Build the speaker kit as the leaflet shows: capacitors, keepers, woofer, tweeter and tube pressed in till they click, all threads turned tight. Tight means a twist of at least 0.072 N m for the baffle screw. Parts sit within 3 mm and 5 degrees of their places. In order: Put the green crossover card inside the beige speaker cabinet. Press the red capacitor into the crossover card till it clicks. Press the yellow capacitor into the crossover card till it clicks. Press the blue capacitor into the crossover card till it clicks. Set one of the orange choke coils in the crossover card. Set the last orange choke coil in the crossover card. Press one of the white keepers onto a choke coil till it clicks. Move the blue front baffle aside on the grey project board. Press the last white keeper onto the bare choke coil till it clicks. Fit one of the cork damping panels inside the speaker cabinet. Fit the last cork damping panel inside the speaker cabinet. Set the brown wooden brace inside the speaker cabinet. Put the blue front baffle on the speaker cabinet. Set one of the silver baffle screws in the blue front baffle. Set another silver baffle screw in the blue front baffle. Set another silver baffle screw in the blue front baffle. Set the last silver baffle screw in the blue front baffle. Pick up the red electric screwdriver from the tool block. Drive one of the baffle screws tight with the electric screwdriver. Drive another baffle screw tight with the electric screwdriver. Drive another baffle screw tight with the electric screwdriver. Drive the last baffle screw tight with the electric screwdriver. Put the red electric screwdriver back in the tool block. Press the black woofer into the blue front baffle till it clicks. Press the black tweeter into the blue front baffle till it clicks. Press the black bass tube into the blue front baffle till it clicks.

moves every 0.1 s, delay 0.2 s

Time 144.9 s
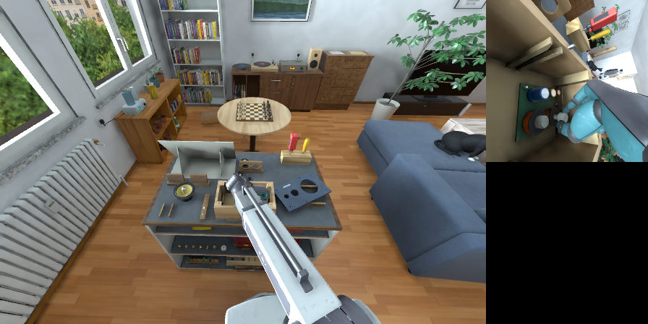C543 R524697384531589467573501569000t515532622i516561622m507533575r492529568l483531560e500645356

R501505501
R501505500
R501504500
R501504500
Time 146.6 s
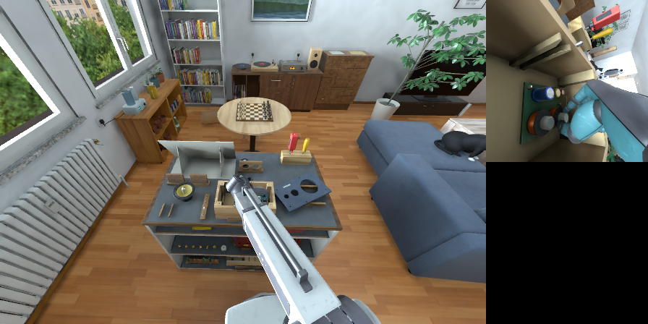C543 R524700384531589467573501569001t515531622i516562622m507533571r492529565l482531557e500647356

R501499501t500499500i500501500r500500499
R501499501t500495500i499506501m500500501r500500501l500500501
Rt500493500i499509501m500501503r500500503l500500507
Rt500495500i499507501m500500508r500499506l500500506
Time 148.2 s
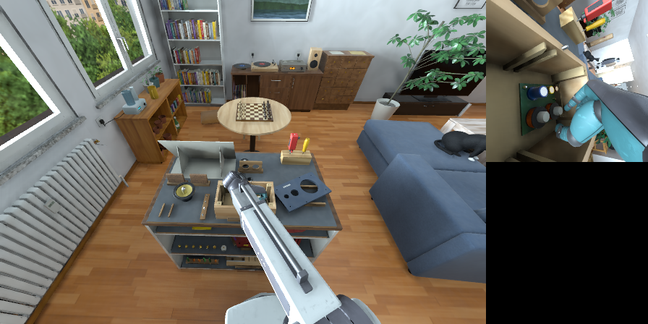C543 R520695381526589464581500558014t515525622i515571623m507536587r491531578l482532570e497643358

R497502498500505500500
hold
hold
hold
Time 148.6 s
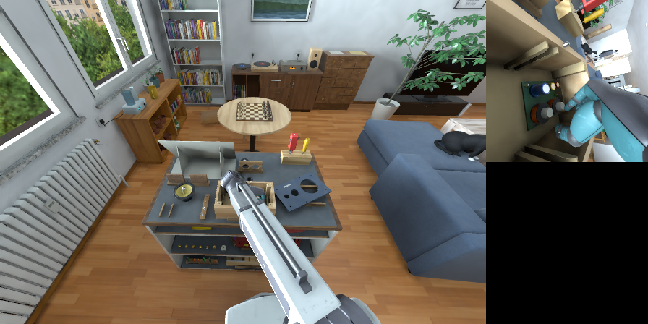C543 R518695380523589462586500552014t515525622i515571623m507536587r491531578l482532570e495644359

R501503501
R501506501
R501507501
R501506501
R501507500
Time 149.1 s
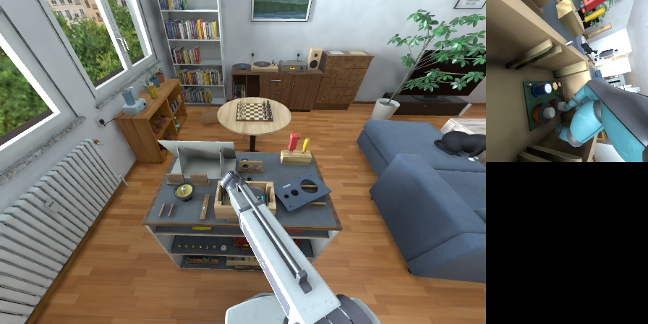C543 R518697380523589462586500552014t515525622i515570623m507536587r491531578l482532570e495645360

R501509500i501500500
R501508501499500502500
hold
hold
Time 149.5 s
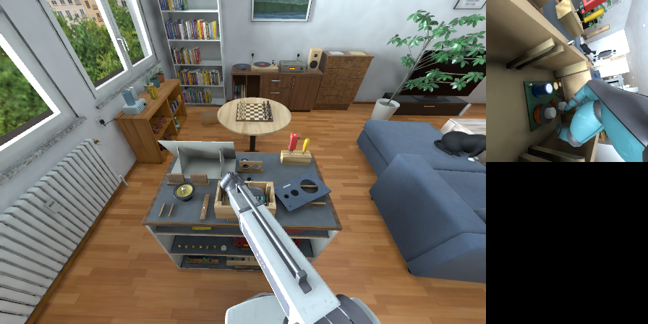C543 R518697381525589462586498552014t515525622i514571623m507536587r491531578l482532570e494646360

hold
R501495500
R501481500
R502463500
R499454501500499501500
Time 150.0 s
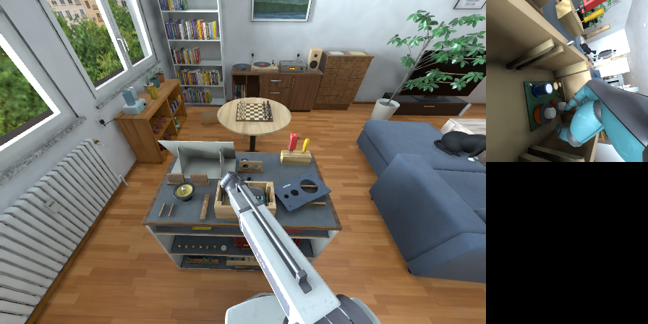C543 R518697381524589462586499552014t515525622i515571623m507536587r491531578l482532570e495645360

R487459508500495501500
R472471516501490502500
R461485523501487503500
R454496526502485504500
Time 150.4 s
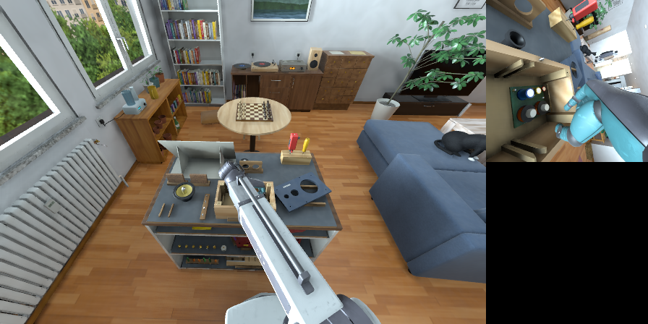C543 R516680381523590463584501554014t515525622i515571623m507536587r491531578l482532570e493631359

R452501528502484504500
R452503527502484504500
R451503527503483505500
R452502527503483505500
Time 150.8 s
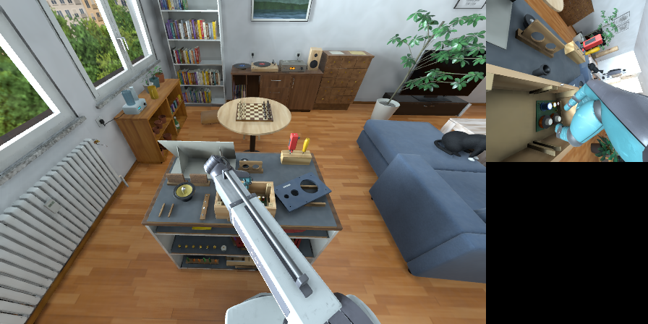C543 R497676392527592470570503571014t515525622i515571623m507536587r491531578l482532570e480627363

R452502527503484505500
R452503527503484505500
R452503527503483505500
R452502527502483505500
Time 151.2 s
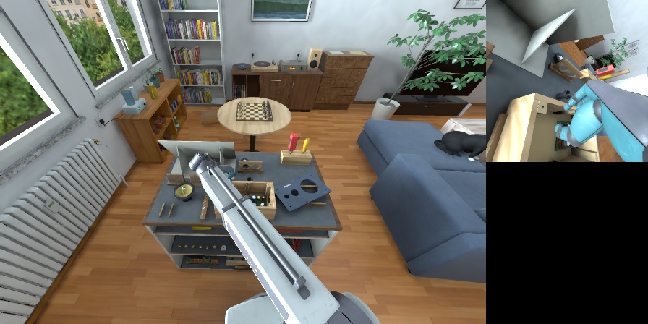C543 R476677404527594480551504586014t515525622i515571623m507536587r491531578l482532570e466627367

R452502528502483505500
R452502527503484505500
R453502526503484505500
R457502525503485505500
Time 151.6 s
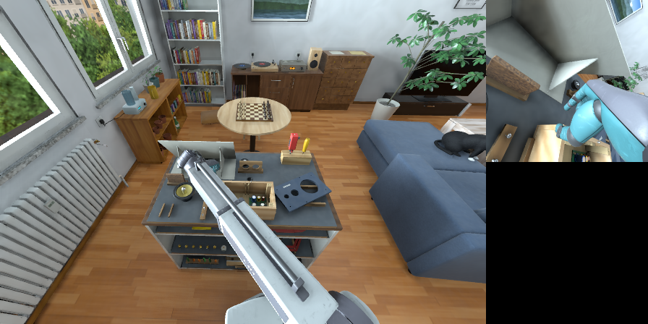C543 R455678415526596489529503596014t515525622i515571623m507536587r491531578l482532570e454627373

R465502520502487504500
R474502515502491503500
R486501508501495502500
hold
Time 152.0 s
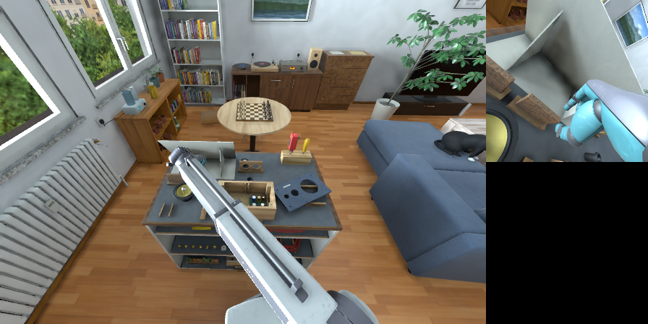C543 R437679426522598497508501600014t515525622i515571623m507536587r491531578l482532570e444628379

hold
hold
R501500501
hold
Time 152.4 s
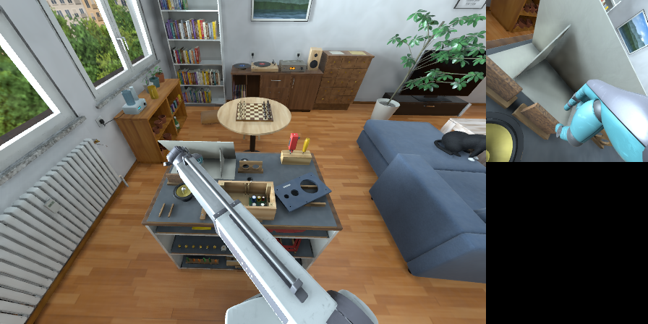C543 R433679427521598499503501600014t515525622i515571623m507536587r491531578l482532570e442628380

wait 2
R501510500501500500500t500502500i499498500
R501521499501499500500t501509498i501491499m500500498r500499498l501500499
R501523499t500502500i500498500m499500500r500500499l501500500
R501519500
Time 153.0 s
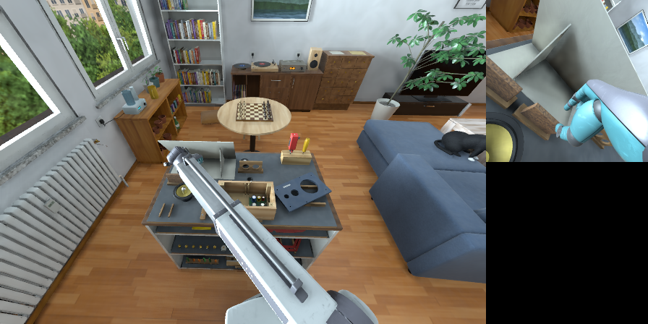C543 R433681428520598499503500600013t515525622i515570623m507536587r491531578l482532570e442629380

R501511501m500500501
R501503501
hold
hold
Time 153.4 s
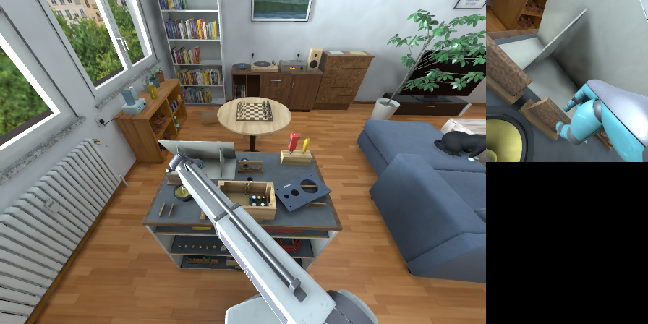C543 R433689427521598500502500600010t515528622i515568623m506536587r491531578l482532570e442637380

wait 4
R500500501t500505500i500495500
R500501501t500506500i500494499
Rt500506500i501494499
Rt500505500
Rt500505500i500501500
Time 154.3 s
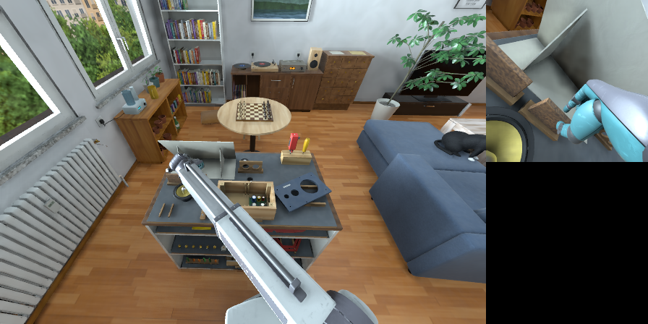C543 R433689427521598500502500600005t515531622i515564623m506536587r491531578l482532570e442637380

Rt500504500i499503501
Rt500505500
Rt500505499i500501500
Rt500505500i501497500
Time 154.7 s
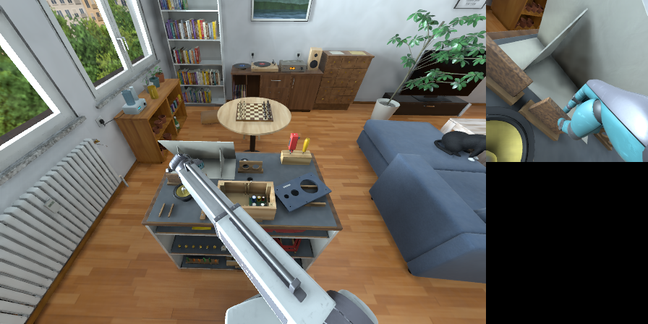C543 R433689427521598500502500600000t515537622i516563622m506536587r491531578l482532570e442637380

Rt499505500i500498500
Rt500503499i500501500
Rt501509495i501496499m500499497r500499497l500500499
Rt501514493i501489498m500498496r500499496l501499496
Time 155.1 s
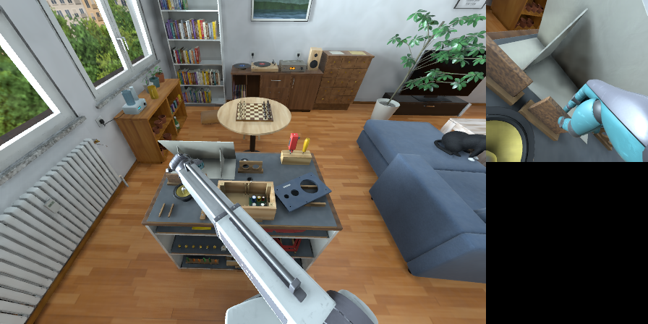C543 R433689427521598500502500600000t515539623i516564623m506537587r491531578l482532570e442637380

Ri501487497m500498496r500499496l502499496
Ri502487497m500498496r500499496l502500496
Rt501514495i502486497m500498496r500499496l502500496
Rt501515494i502487497m500498496r500499496l501499496
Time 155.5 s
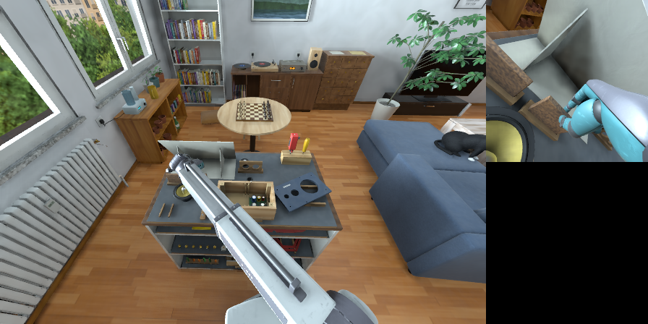C543 R433689427521598500502500600000t516541621i516564622m506536585r492531575l483531567e442637380

R501498500m500498496r500499496l501499496
R501487500i502488497m501498496r500499496l500500496
R501474501m501499496r500499496
R502462501m500499496r500499496l500500498
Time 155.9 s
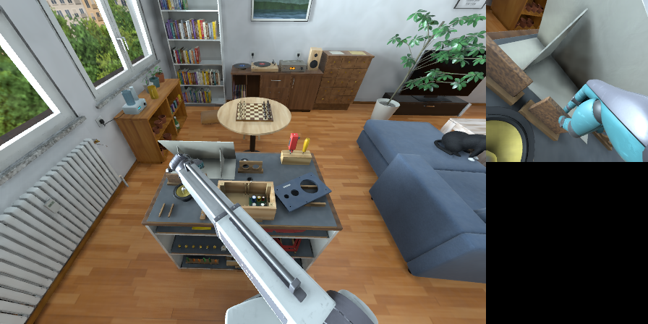C543 R433689427521598500502500600000t515540622i516562622m506535583r492529571l484530561e442637380

R502454500m500499496r500500496l500501498
R504449499500499500500
R508450498500497500500m500499496r500500497
R521459493500491500500
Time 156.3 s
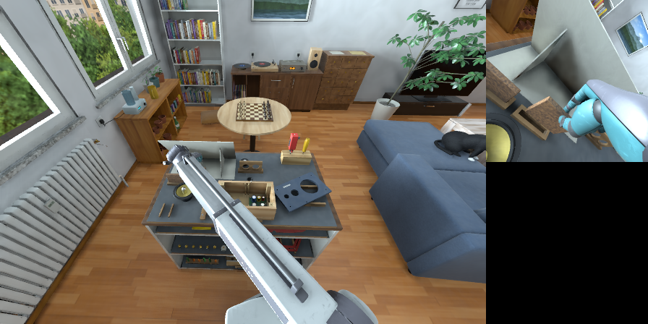C543 R433674427520598500502499600000t515541622i516563622m506535580r492528567l483531558e442624380

R534471488500486500500m500499496r500500497
R541487485500483500500m501499496
R543500484499482500500
R544505484499481500500t502514494m500499496
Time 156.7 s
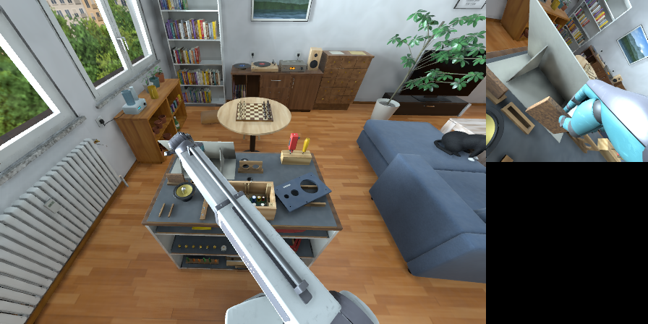C543 R441656424520598503490499599000t515541622i516563622m506534576r492528565l483531556e453609375

R544504484500481500500
R544503484500481500500m500499497
R544502483499482500500
R543501484499482500500
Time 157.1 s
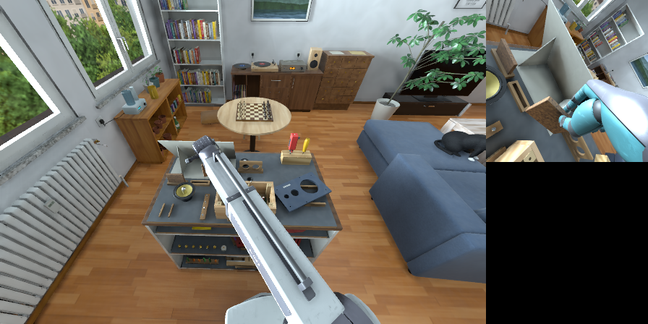C543 R459657417519598509463499593000t515541622i516563622m507533572r492528564l483531556e477609367

R543501484499481500500
R544501484499481500500
R544500484499481500500
R544500484499481500500
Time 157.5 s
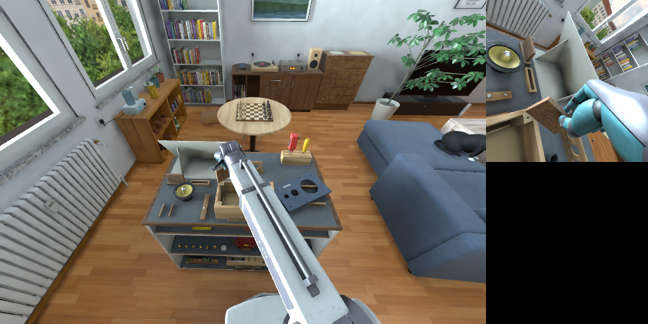C543 R477657410516598514438499579000t515541622i516563622m507533571r492528564l483531556e500610360

R544500485499481500500
R544500485499482500500
R544499484499482500500
R544498484499481500500
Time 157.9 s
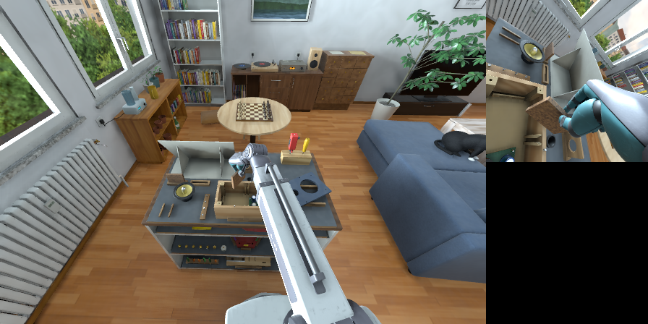C543 R496658403511598518419499558000t515541622i516563622m507533571r492528564l483531556e521610356

R544497485499481500500
R544496485499481499500
R544495485498481499500
R542497485498482500500
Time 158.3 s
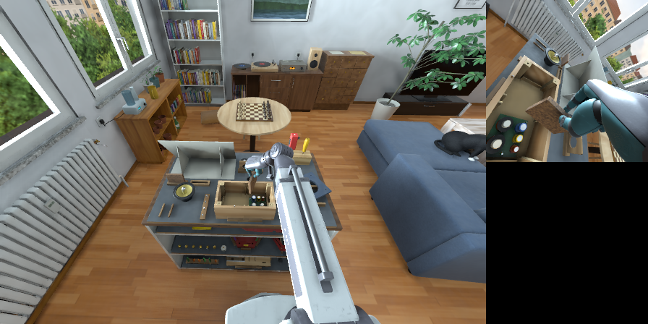C543 R514657396506598521406498534000t515541622i516563622m507533571r492528564l483531556e540610354

R539501487498484500500
R526511492499489499500
R513518497499494499500
R505513499
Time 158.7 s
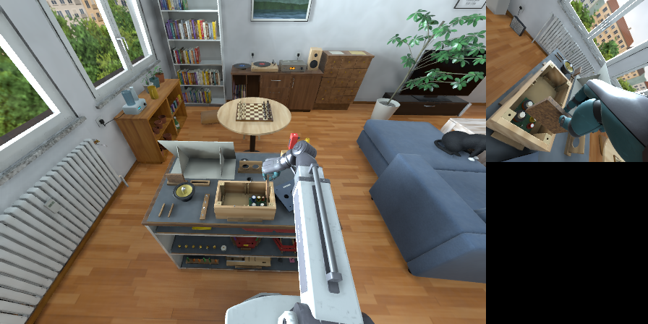C543 R531655389500598522400498508000t515541622i516563622m507533571r492528564l483531556e556609355

hold
hold
R500500501499500499500
hold
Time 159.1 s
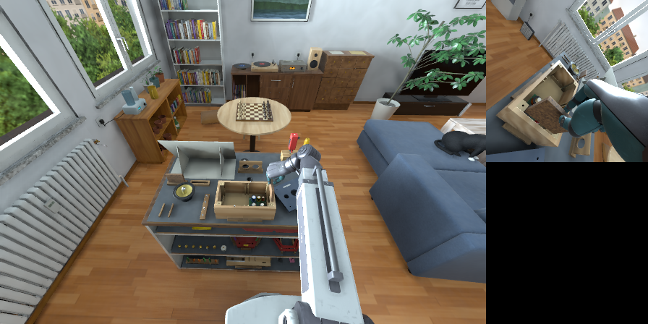C543 R535660388499598522400499503000t515541622i516563622m507533571r492528564l483531556e559613355

hold
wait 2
R501501501
R500501501
hold
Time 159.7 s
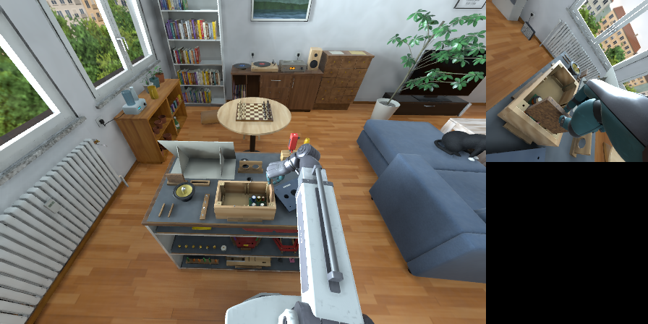C543 R535660388500598521400500503000t515541622i516563622m507533571r492528564l483531556e559612356

hold
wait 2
Rt503514495m500500499
hold
hold
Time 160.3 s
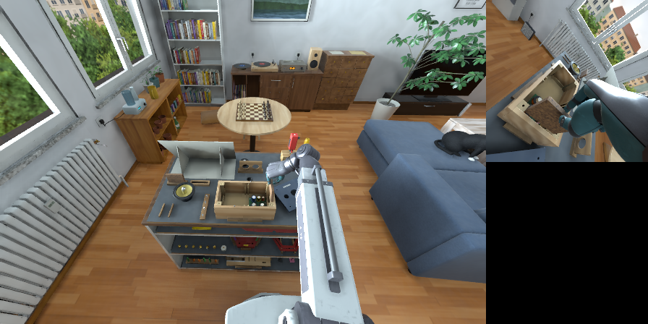C543 R534660388500598521400500503000t515541622i516563622m507533571r492528564l483531556e559613356

R500500501
R499500502499499498500
R498501502498498497500
R498503502
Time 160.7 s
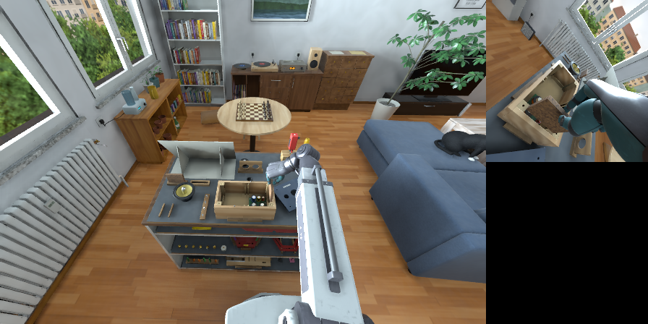C543 R534660388500598521400500503000t516541622i516563622m507533570r492528564l483531556e559613356

R499504502499499499500
R500504501
R500504501
R500505501
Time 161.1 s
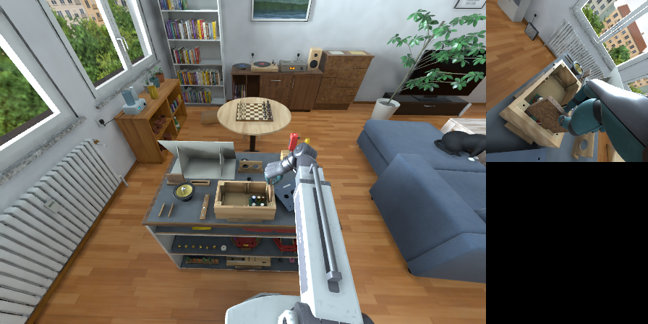C543 R533661389503598519400503501000t516541622i516563622m507533570r492528564l483531556e557613358

R501504501
hold
hold
R500500500
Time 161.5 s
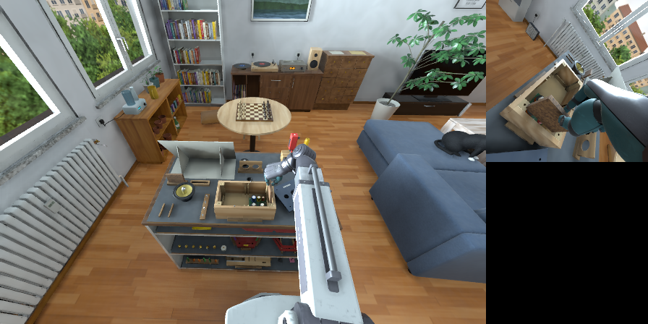C543 R533663389503598519400503501000t516541622i516563622m507533570r492528564l483531556e557614358

hold
R501504501
R502510501
R503515500
R503519500
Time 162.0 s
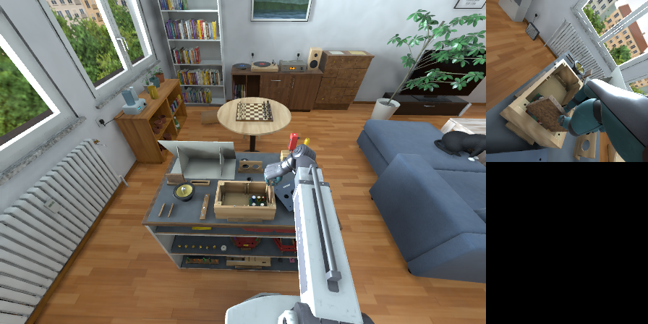C543 R533664389503598519400503501000t516541622i516563622m507533570r492528564l483531556e557615358

R503521500
R503522500
R503520499
R503517499
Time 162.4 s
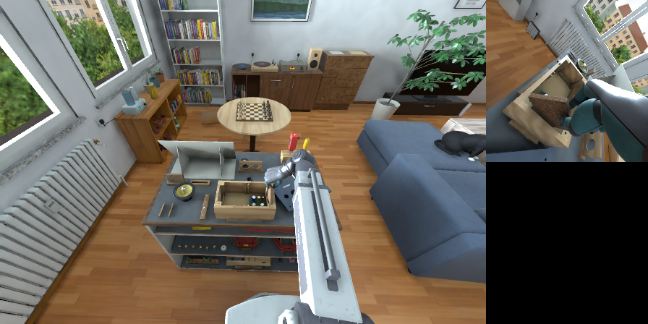C543 R534670389503598519400503501000t516541622i516563622m507533570r492528564l483531556e557621358

R503515499500500499500t501515493
R503516499
hold
hold
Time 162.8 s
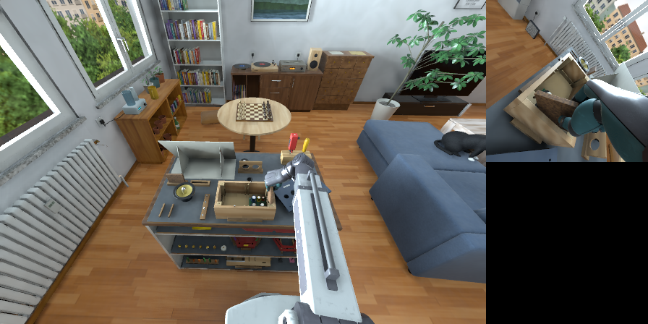C543 R535675390503598519400502501000t516541622i516562622m507532569r492528564l483531556e558624359

hold
hold
R501515498
R501517498
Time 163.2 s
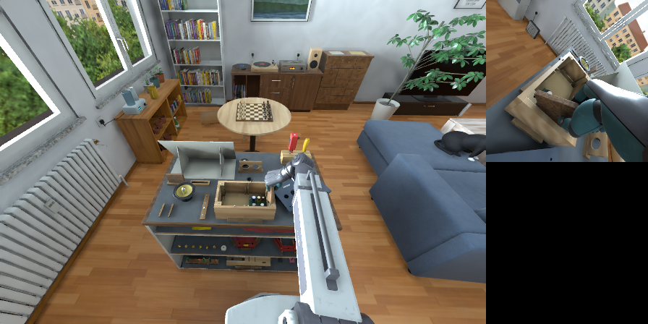C543 R535676390503598518400503502000t516540622i516562622m506531567r492528564l483531556e558624359

R501500501500500500500
R501501501
R500502501
hold
hold
